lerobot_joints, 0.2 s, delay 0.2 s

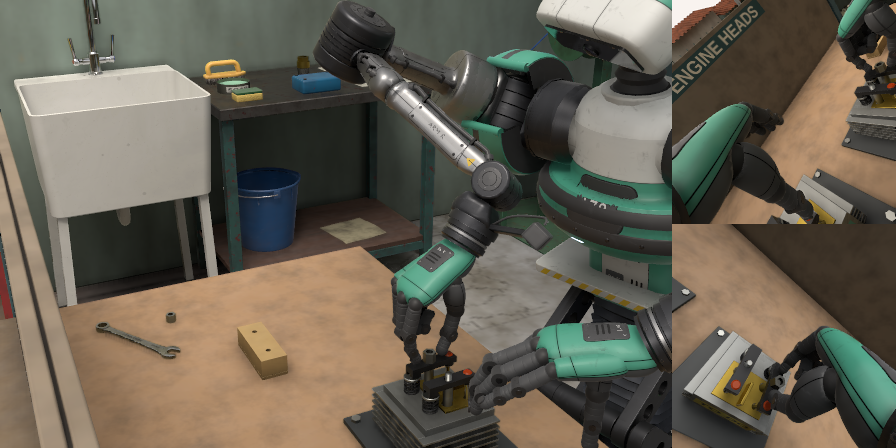R joints 129 25 -118 127 67 -76 117, 432 -26 913, 1 1 -100, 98 -20 1, 13, tips 15 27 124, 15 67 126, 6 44 74, -10 40 66, -22 39 60. L joints 28 35 3 119 72 -81 -25, 503 189 965, 24 -26 -94, -57 75 -35, 96, tips 15 12 123, 21 -106 124, 4 -106 125, -13 -107 122, -28 -104 102. Torso joints 206. Base. Camera 1060 577 1441, -58 -72 -38, -78 63 -2
{"right_j1.pos": 129.5, "right_j2.pos": 24.8, "right_j3.pos": -117.6, "right_j4.pos": 126.6, "right_j5.pos": 67.4, "right_j6.pos": -76.5, "right_j7.pos": 116.6, "right_grip.pos": 14, "right_thumb_x.pos": 14.7, "right_thumb_y.pos": 27.2, "right_thumb_z.pos": 123.9, "right_index_x.pos": 15.1, "right_index_y.pos": 66.5, "right_index_z.pos": 125.8, "right_middle_x.pos": 5.8, "right_middle_y.pos": 43.9, "right_middle_z.pos": 74.1, "right_ring_x.pos": -10.2, "right_ring_y.pos": 40.5, "right_ring_z.pos": 66.1, "right_little_x.pos": -21.7, "right_little_y.pos": 38.6, "right_little_z.pos": 60.0, "left_j1.pos": 28.2, "left_j2.pos": 34.7, "left_j3.pos": 3.2, "left_j4.pos": 119.4, "left_j5.pos": 72.2, "left_j6.pos": -81.1, "left_j7.pos": -25.1, "left_grip.pos": 100, "left_thumb_x.pos": 15.0, "left_thumb_y.pos": 12.0, "left_thumb_z.pos": 123.1, "left_index_x.pos": 21.1, "left_index_y.pos": -105.6, "left_index_z.pos": 124.2, "left_middle_x.pos": 4.0, "left_middle_y.pos": -106.2, "left_middle_z.pos": 125.3, "left_ring_x.pos": -12.6, "left_ring_y.pos": -106.9, "left_ring_z.pos": 121.5, "left_little_x.pos": -28.1, "left_little_y.pos": -104.4, "left_little_z.pos": 102.2, "t1.pos": 206.2, "forward.pos": 0.0, "left.pos": 0.0, "turn_left.pos": 0.0}

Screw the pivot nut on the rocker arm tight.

{"right_j1.pos": 129.5, "right_j2.pos": 25.7, "right_j3.pos": -117.8, "right_j4.pos": 126.9, "right_j5.pos": 66.7, "right_j6.pos": -75.2, "right_j7.pos": 114.1, "right_grip.pos": 7, "right_thumb_x.pos": 14.7, "right_thumb_y.pos": 30.2, "right_thumb_z.pos": 124.9, "right_index_x.pos": 15.1, "right_index_y.pos": 59.4, "right_index_z.pos": 125.3, "right_middle_x.pos": 5.7, "right_middle_y.pos": 44.0, "right_middle_z.pos": 74.3, "right_ring_x.pos": -10.3, "right_ring_y.pos": 40.6, "right_ring_z.pos": 65.4, "right_little_x.pos": -21.4, "right_little_y.pos": 38.6, "right_little_z.pos": 60.0, "left_j1.pos": 28.2, "left_j2.pos": 34.7, "left_j3.pos": 3.2, "left_j4.pos": 119.4, "left_j5.pos": 72.1, "left_j6.pos": -81.1, "left_j7.pos": -25.1, "left_grip.pos": 100, "left_thumb_x.pos": 15.0, "left_thumb_y.pos": 12.0, "left_thumb_z.pos": 123.1, "left_index_x.pos": 21.1, "left_index_y.pos": -105.6, "left_index_z.pos": 124.2, "left_middle_x.pos": 4.0, "left_middle_y.pos": -106.2, "left_middle_z.pos": 125.3, "left_ring_x.pos": -12.6, "left_ring_y.pos": -106.9, "left_ring_z.pos": 121.5, "left_little_x.pos": -28.1, "left_little_y.pos": -104.4, "left_little_z.pos": 102.2, "t1.pos": 206.2, "forward.pos": 0.1, "left.pos": 0.0, "turn_left.pos": 0.0}
